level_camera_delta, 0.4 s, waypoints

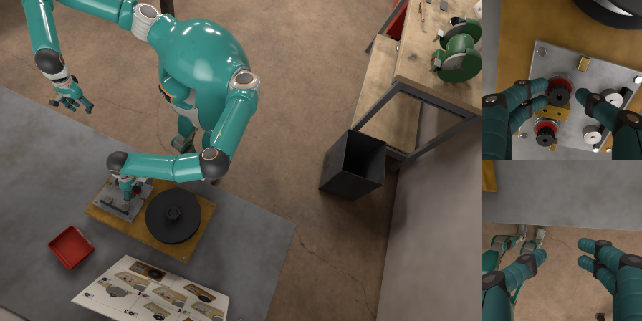R -485 895 613, 1 100 1, -95 0 30, 36, tips 0 -27 146, 12 26 147, -12 26 147. L -265 1006 339, -1 100 -1, -18 -1 -98, 31, tips 0 25 145, 12 -24 147, -12 -24 146. Base. Camera 1103, 13 89 43, 99 -14 0

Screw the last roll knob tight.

R500499501500500500499t500501500i500501499m500500500 L500499501501398501500t500499500i500500500m500500500 B500500500
